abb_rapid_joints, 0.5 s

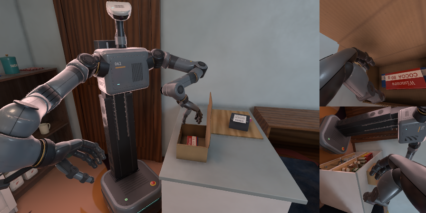R joints 45 57 -16 58 113 -115 -149, 576 -377 244, 35 56 -75, -85 53 0, 45, tips 17 16 123, 26 78 124, 6 78 124, -15 78 121. L joints 50 63 -74 135 49 -115 146, 425 210 154, -10 2 -99, -39 -92 3, 71, tips 17 -3 124, 27 -90 125, 6 -90 125, -16 -90 121. Torso joints 654. Base. Camera 1007 -453 597, -74 56 -37, 61 79 -1
T_ROB_R: MoveAbsJ [44.6,57.4,-16.2,58.4,112.9,-115.3,-148.5], vmax, fine, tool0;
T_ROB_R: g_MoveTo 45.2;
T_ROB_R: Set_thumb [17.0,16.2,123.3];
T_ROB_R: Set_index [26.4,77.8,124.4];
T_ROB_R: Set_middle [5.6,78.0,124.4];
T_ROB_R: Set_ring [-15.4,78.2,121.2];
T_ROB_L: MoveAbsJ [50.0,63.3,-73.9,135.1,49.0,-114.8,145.9], vmax, fine, tool0;
T_ROB_L: g_MoveTo 70.9;
T_ROB_L: Set_thumb [16.7,-2.6,123.8];
T_ROB_L: Set_index [27.5,-89.7,124.7];
T_ROB_L: Set_middle [5.6,-90.2,124.8];
T_ROB_L: Set_ring [-16.4,-89.9,121.2];
Set_torso [654.2];
Set_base [0.0,0.0,0.0];

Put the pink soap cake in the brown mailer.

T_ROB_R: MoveAbsJ [44.4,56.7,-15.2,58.4,111.9,-115.7,-148.3], vmax, fine, tool0;
T_ROB_R: g_MoveTo 45.5;
T_ROB_R: Set_thumb [17.0,15.9,123.3];
T_ROB_R: Set_index [26.1,77.8,124.3];
T_ROB_R: Set_middle [5.6,78.6,124.2];
T_ROB_R: Set_ring [-15.8,78.0,121.2];
T_ROB_L: MoveAbsJ [69.6,90.1,-78.8,142.3,83.1,-113.6,157.9], vmax, fine, tool0;
T_ROB_L: g_MoveTo 70.0;
T_ROB_L: Set_thumb [16.7,-3.5,123.8];
T_ROB_L: Set_index [27.5,-89.9,124.7];
T_ROB_L: Set_middle [5.6,-89.6,124.8];
T_ROB_L: Set_ring [-16.6,-90.3,121.2];
